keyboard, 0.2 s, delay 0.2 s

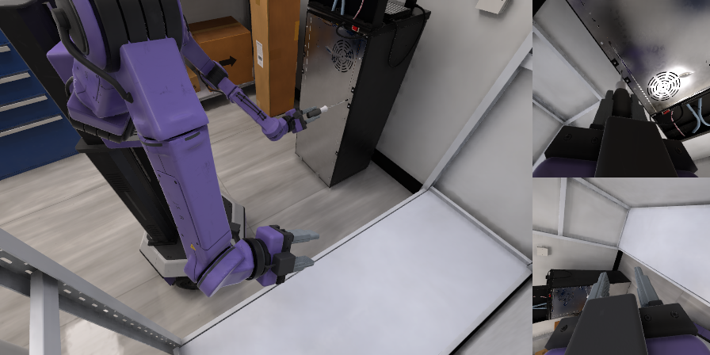R 73 495 232, 79 50 36, -18 74 -65, 47. L 191 657 925, 86 0 51, -36 -71 60, 29. Base. Camera 1312, -2 76 65, 100 3 0

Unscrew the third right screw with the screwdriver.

L> f1 i19 j11 x10
